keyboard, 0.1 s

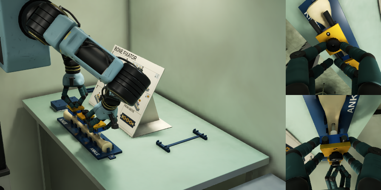R -171 706 1466, -36 80 47, -85 -7 -52, 49, tips 18 -31 131, 19 34 131, -19 29 131, -19 -29 131. L -278 684 1609, 0 100 -8, 100 0 0, 20, tips 19 18 131, 19 -19 131, -19 -7 128, -19 9 128. Base. Camera 795, 0 37 93, 100 0 0

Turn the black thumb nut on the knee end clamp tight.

R> x15 middle 1 1 0 L> a3 r1 w2 e12 x15 thumb 0 1 0 index 0 -1 0
